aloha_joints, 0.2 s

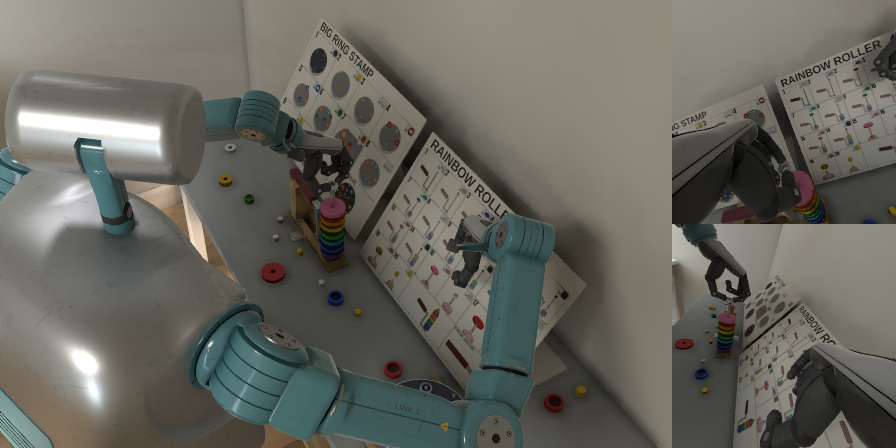R joints 53 47 -29 97 80 -79 2, 519 -230 1002, -17 26 -95, 82 57 0, 32, tips 16 14 109, 15 80 109, 7 44 74. L joints 68 29 -59 111 43 -81 69, 521 45 1000, -3 -31 -95, -100 8 0, 5, tips 18 -32 106, 18 -60 108, 7 -44 68. Torso joints 310. Base. Camera -254 -628 1975, 53 45 -72, 66 -75 1
[1.185, 0.511, -1.038, 1.931, 0.756, -1.417, 1.198, 0.05, 0.018, -0.032, 0.106, 0.018, -0.060, 0.108, 0.007, -0.044, 0.068, 0.917, 0.814, -0.509, 1.702, 1.398, -1.381, 0.038, 0.34, 0.016, 0.014, 0.109, 0.015, 0.080, 0.109, 0.007, 0.044, 0.074, 0.310, 0.000, 0.000, 0.000]

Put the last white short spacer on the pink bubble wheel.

[1.167, 0.513, -1.046, 1.927, 0.738, -1.398, 1.197, 0.03, 0.018, -0.033, 0.105, 0.018, -0.058, 0.106, 0.007, -0.044, 0.068, 0.917, 0.814, -0.509, 1.701, 1.398, -1.381, 0.038, 0.34, 0.016, 0.014, 0.108, 0.016, 0.080, 0.109, 0.007, 0.044, 0.074, 0.310, 0.000, 0.000, 0.000]
